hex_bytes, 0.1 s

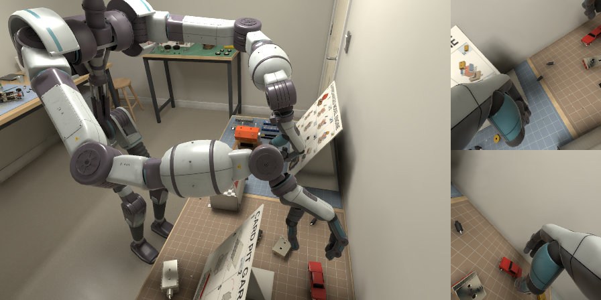R 195 593 395, -2 92 -39, 96 -10 -27, 62, tips 22 17 153, 30 99 154, 6 99 154. L 167 593 741, -41 91 9, -89 -42 20, 0, tips 30 -54 100, 26 -59 153, 8 -54 93. Base. Camera 702, -3 58 81, 100 4 0

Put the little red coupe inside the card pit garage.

7FE82B85E8008008007AE800800800800800800800800800800800800800800800FFF800800800800800800800800800800800800
